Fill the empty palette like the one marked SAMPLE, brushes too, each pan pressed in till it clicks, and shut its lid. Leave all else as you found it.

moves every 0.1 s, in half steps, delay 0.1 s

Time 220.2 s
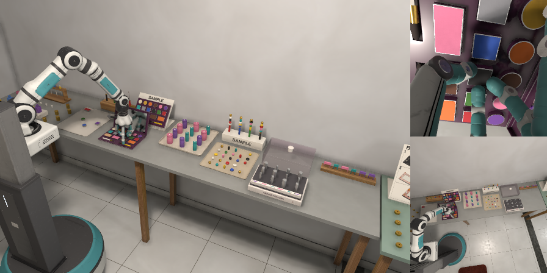C534 R387799700500600500593500538019t500483646i600467640m510515646r489514647l410471644e339658657

R498480499t500487500i508498493m507509500r493510500l483495489
R500470498t500488501m507509501l488496491
R500462498500496500500i504499497l491497492
R500444498500488500500
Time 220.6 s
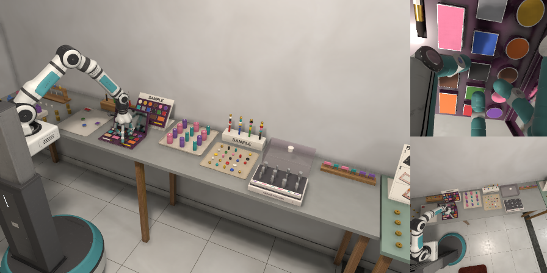C534 R387795701500600500593500538041t500471646i605466636m517523646r483523646l392465633e337656656

R500424498500480500500
R500400498500466500500i504498497
R500384502500454500500i504498497
R505386519500446500500i504498496
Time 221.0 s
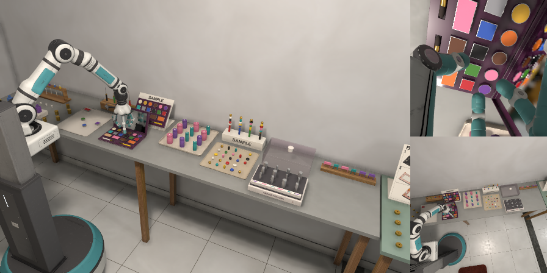C534 R387777701500600500583500556045t500470647i609465633m518524647r482524647l388463629e332647651

R511402545500444500500
R520436579498446500500
R526468601498452500500i502500498
R525490597500464500500
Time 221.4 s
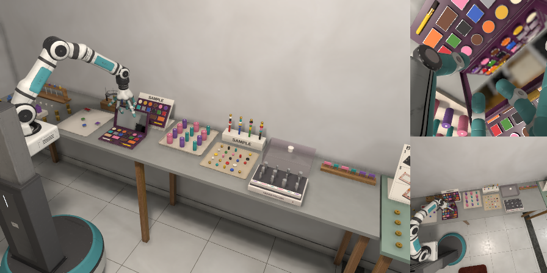C534 R391759716500600500551500586045t500470647i611464631m518524647r482524647l387463629e328646653

R520500578502476500500
R511506551502486500500i503499497
R507508529
R503506514
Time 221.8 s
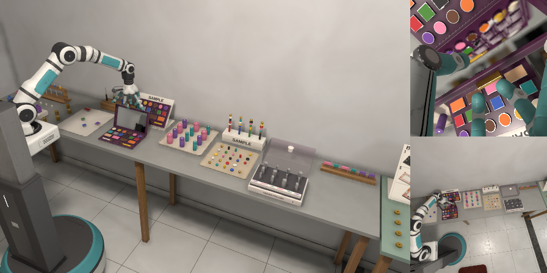C534 R394760728500600500540500592045t500470647i610464631m518524647r482524647l387463629e331653659

hold
R500498498500500500500
hold
hold
R500512498
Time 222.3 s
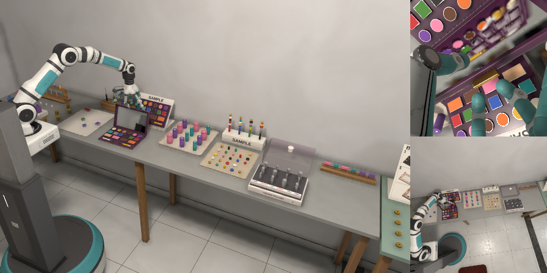C534 R394760730500600500540500592045t500470647i611464631m518524647r482524647l387463629e332655660

R500526498
R500540498
R499544496
R499536494
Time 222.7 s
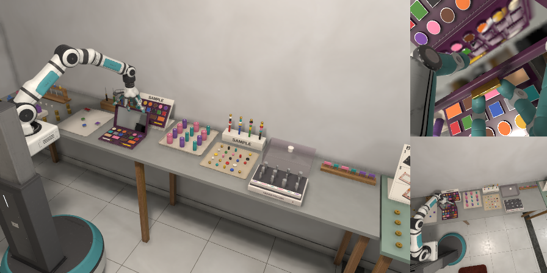C534 R394768729500600500540500592045t500470647i611464631m518525647r482525647l387463629e334658662

R496520491
R491502482
R488488470
R483480457
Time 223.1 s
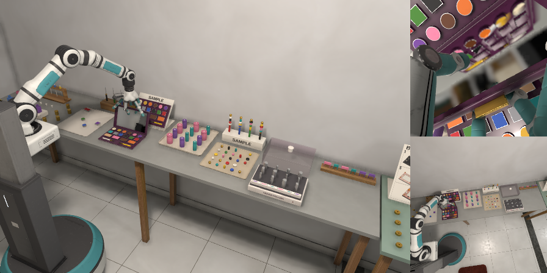C534 R393770727500600500540500592045t500470647i611464631m518525647r482525647l387463629e333658662

R478478446m499499500
R470482429r500499500
R464490416
R460504409r501498500
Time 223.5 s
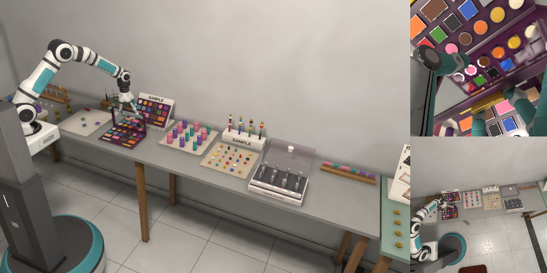C534 R388767714500600500540500592046t500470647i611464631m518525647r482525647l387463629e329648655

R462516408m499498499
R464530414
R466542422
R470552431m501500500r500498499
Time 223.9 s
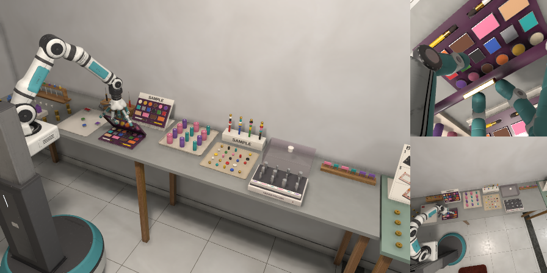C534 R379772695500600500540500592044t500470647i611464631m517524646r483524647l387463629e325640645

R477554442m501500500
R482556453
R484554463
R487550472r500501500
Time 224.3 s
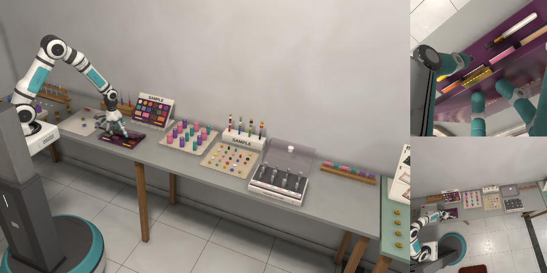C534 R374786683500600500540500592043t500470647i611464631m518524646r483523646l387463629e328641644

R491544480
R494536485
R496528491
R497522495
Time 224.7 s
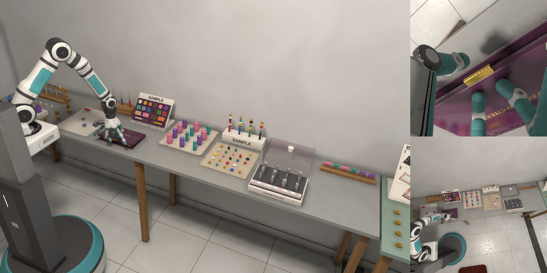C534 R373794680500600500540500592044t500470647i611464631m518524646r483524646l387463629e332644646

R499518496
R499516496
R499516496m499501501r499501501
R499518496
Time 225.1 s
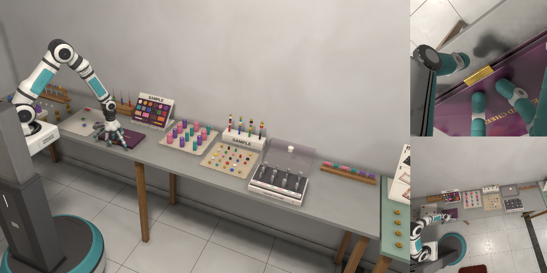C534 R373797680500600500540500592043t500470647i611464631m518523646r483523646l387463629e333646648

R499516496m499502501
hold
Rm499504502r499503502
Rr499504502
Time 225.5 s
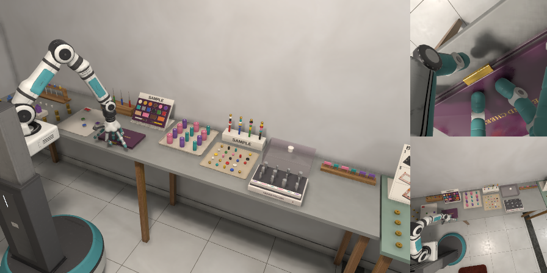C534 R373798680501600501540498592042t500470647i611464631m518522645r483522645l387463629e334647648

Rm498505503
Rt500498500m500507503r497506503
R498506499t500494500m502511503r494510503
R500496500t500491500m505515503r491514503
R502484500t500489500m509519502r488519502
R500470500t500489500m512520500r487520500
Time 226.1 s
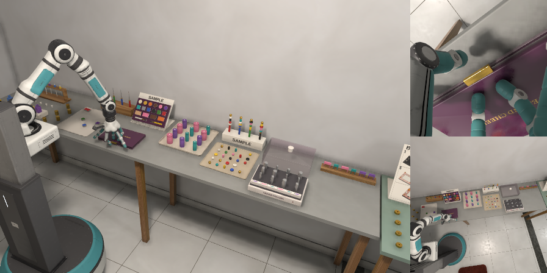C534 R373797680500600501540499592052t500465647i611464631m518528647r480527647l387463629e333646647

R498448499t500489500m509510499r493510499
R497428497t500489500m507504499r496504499
R495412489t500489500m505502499r497503499
R493404481t500489500m506505500r496505500
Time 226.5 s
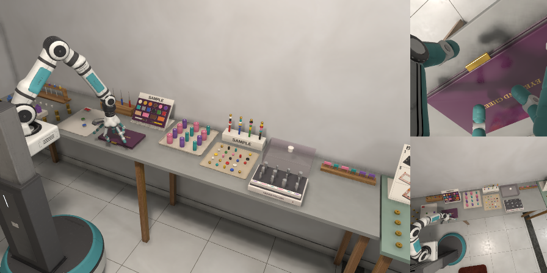C534 R373787680500600500540500592088t500451647i612464630m530544647r469544647l387463629e328640643

R490414478t500488500m506507500r494508500
R490432478t500488500m507509500r493509500
R493454481t500488500m507509500r493509500
R495472487t500489500m507510500r493509500
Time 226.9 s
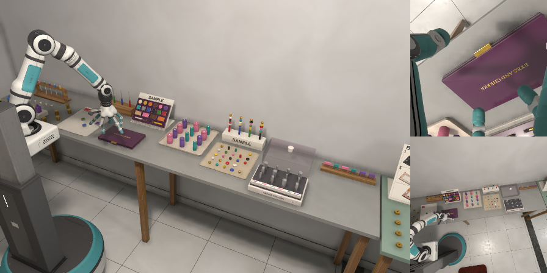C534 R371769676500600500540500592109t500437647i612464630m536550647r463551647l387463629e317631633

R496486493t500489500m507510500r493509500
Rt500489499m507510499r493510499
Rt500488499m507510499r493510499
Rt500488499m507509499r493510499
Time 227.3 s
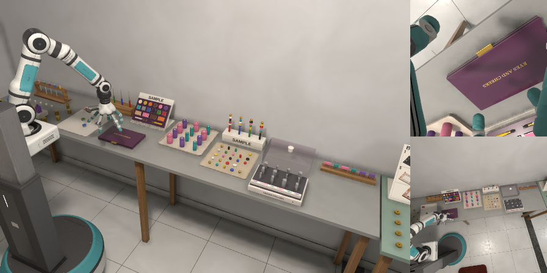C534 R370765674500600500540500592137t500423647i612464630m545562647r455562647l387463629e314629631

Rt500493501m506508500r494508500
Rt500495500
hold
Rt500498500
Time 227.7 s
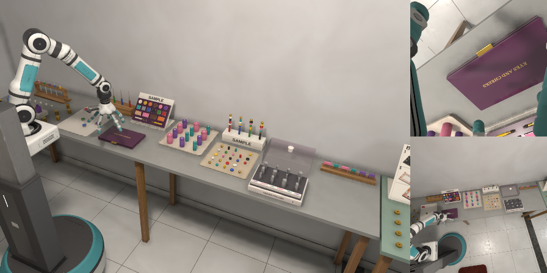C534 R370765674500600500540500592158t500412647i612464630m553573646r447573646l387463629e314629631

hold
hold
hold
hold
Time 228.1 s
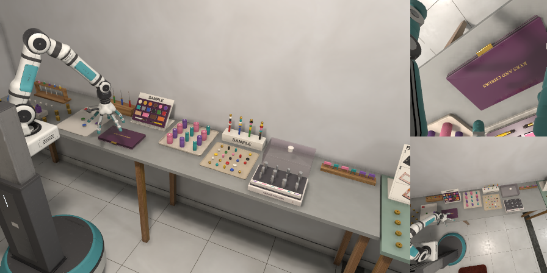C534 R370765674500600500540500592158t500410647i612464630m553573647r447573647l387463629e314629631

hold
hold
hold
hold
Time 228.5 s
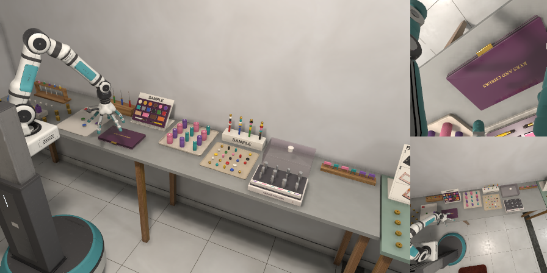C534 R370765674500600500540500592158t500410647i612464630m553573647r447573647l387463629e314629631

done
